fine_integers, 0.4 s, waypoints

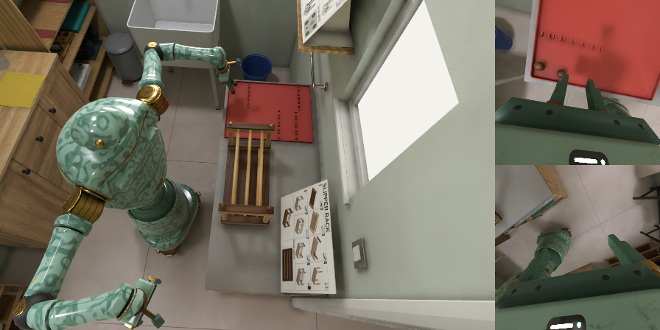R 403 -423 310, 0 0 -100, 0 -100 0, 110. L 260 639 112, 33 10 -94, 30 -95 0, 34. Base. Camera 660 -317 1297, -12 41 -90, 94 35 3
40302,-42345,30961,-31381,-17,45,11000,25995,63904,11244,-30117,-4584,-5284,3351,0,0,0

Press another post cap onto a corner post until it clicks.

40318,-42361,31003,-31422,-11,6,11000,24868,67539,7844,-30111,-4581,-5300,3351,18,-62,5
